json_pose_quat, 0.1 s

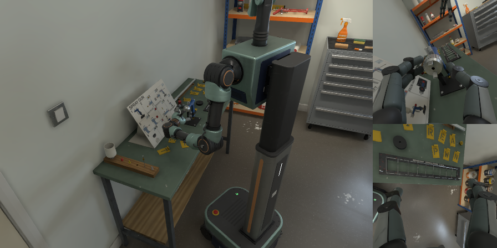R 509 -390 264, 48 -16 -86, 46 -79 40, 126, tips 0 -75 146, 12 74 147, -12 74 147. L 465 78 162, 40 -92 0, -78 -34 -53, 45, tips 0 31 145, 12 -30 147, -12 -31 147. Base. Camera -547 962 979, 62 -54 -57, -67 -74 -3
{"right": {"position": [0.509, -0.390, 0.264], "rotation": [0.153, 0.923, 0.284, 0.211], "gripper": 0.126, "thumb": [0.000, -0.075, 0.146], "index": [0.012, 0.074, 0.147], "middle": [-0.012, 0.074, 0.147]}, "left": {"position": [0.465, 0.078, 0.162], "rotation": [0.211, 0.463, -0.535, 0.675], "gripper": 0.045, "thumb": [0.000, 0.031, 0.145], "index": [0.012, -0.030, 0.147], "middle": [-0.012, -0.031, 0.147]}, "base": [0.000, 0.000, 0.000]}

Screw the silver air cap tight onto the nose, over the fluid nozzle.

{"left": {"position": [0.465, 0.078, 0.163], "rotation": [0.358, 0.571, -0.416, 0.610], "index": [0.012, -0.031, 0.147]}}
